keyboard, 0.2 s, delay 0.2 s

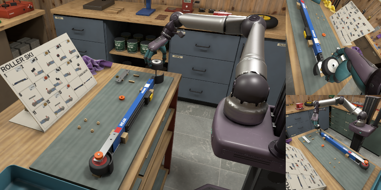R 71 554 1142, 0 100 0, -93 0 -37, 63, tips 15 5 124, 24 82 125, 6 82 125, -10 43 56, -22 41 51. Base. Camera 676, 0 55 83, 100 -1 0

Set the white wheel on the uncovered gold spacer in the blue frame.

> f2 x14
